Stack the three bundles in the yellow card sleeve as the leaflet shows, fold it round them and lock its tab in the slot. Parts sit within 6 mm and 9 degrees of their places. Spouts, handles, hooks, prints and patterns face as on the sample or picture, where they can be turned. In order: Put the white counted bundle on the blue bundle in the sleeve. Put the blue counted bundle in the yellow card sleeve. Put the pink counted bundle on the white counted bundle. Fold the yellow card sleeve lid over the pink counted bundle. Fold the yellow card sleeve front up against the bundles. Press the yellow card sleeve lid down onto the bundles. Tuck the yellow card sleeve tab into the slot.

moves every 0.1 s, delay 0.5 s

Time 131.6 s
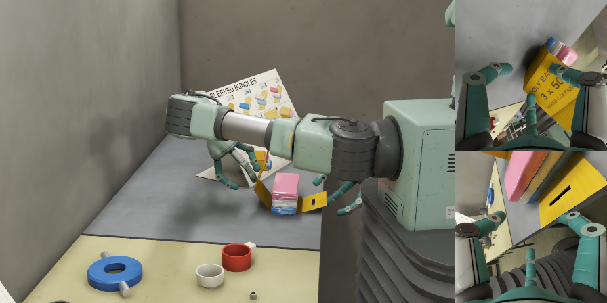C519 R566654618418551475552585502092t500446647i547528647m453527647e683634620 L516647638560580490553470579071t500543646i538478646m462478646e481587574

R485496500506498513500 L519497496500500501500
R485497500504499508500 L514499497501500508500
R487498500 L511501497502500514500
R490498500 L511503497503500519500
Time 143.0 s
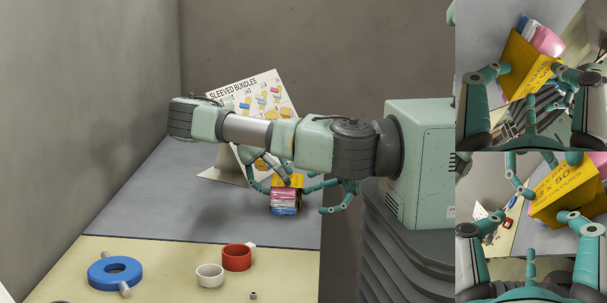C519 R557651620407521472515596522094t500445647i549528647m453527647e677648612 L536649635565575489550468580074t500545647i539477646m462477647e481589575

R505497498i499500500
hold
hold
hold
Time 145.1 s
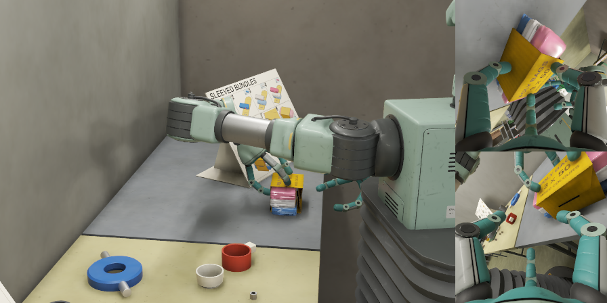C519 R566648619407521471515596522093t500445647i548527647m453527647e686648611 L537649635564576490550468581074t500545647i540477647m462477646e481589574

R524488496501499499500 L481467502503500513500i499500500
R527484495501499498500 L477455502503500517500i501499500m498500500
R531481494501499497500 L475449502503500518500m495501500
R534478494502500496500 L478451502503500518500m494500500
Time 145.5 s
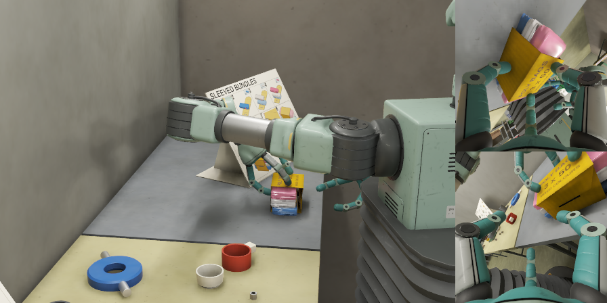C519 R566648619407521471515596522093t500445647i548527647m453527647e686648611 L537649635564576490550468581074t500545647i540477647m462477646e481589575

R536477494502500495500 L482458502502500517500
R527482495 L489472501501500512500
R516489497 L495484500
R506495498
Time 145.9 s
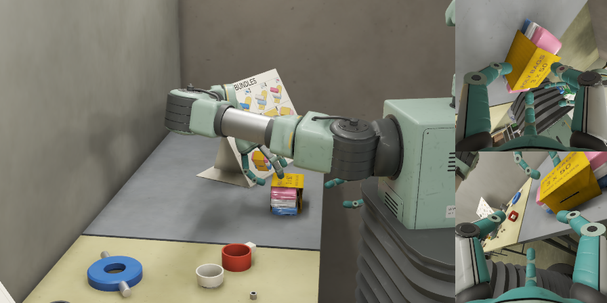C519 R573645618407522471515596523093t500445647i548527647m453527647e692646610 L532641636555583492554472580070t500545647i538478647m467477647e480583573

hold
hold
hold
hold
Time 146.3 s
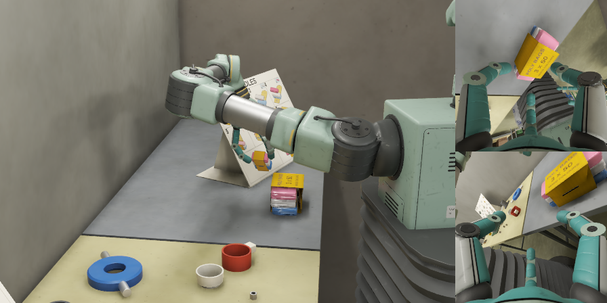C519 R582640617408526471519595524093t500445647i548527647m453527647e702639611 L525629637540591494558479579074t500545647i539477647m462477647e482573572

hold
hold
hold
hold
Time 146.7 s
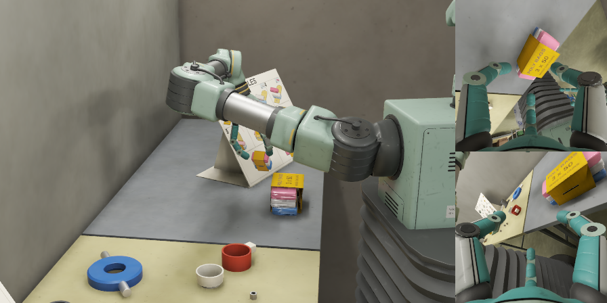C519 R584638616408527471521595525093t500445647i548527647m453527647e703638611 L524627637537593495558481579074t500545647i539477647m461477647e482572572

hold
hold
hold
hold
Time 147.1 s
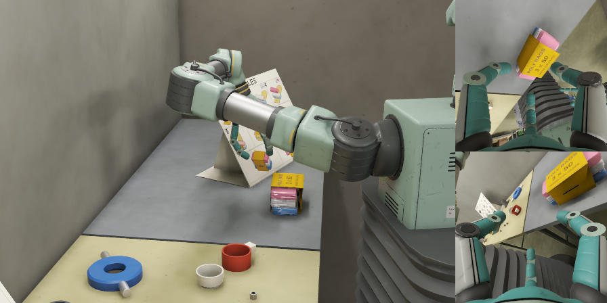C519 R585638616408527471520595525093t500445647i548527647m453527647e703638611 L524627637537593494558481579074t500545647i539477647m461477647e482572572

hold
hold
hold
hold
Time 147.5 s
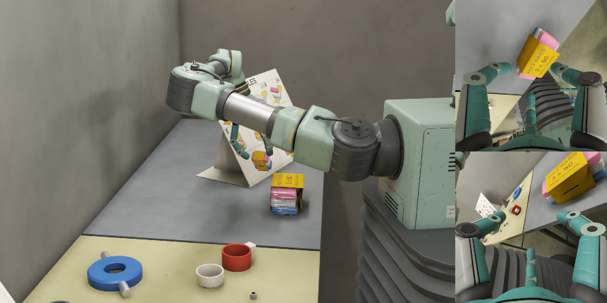C519 R584638616408527471521595525093t500445647i548527647m453527647e703638611 L524627637537593494558481579074t500545647i539477647m461477647e482572573

done
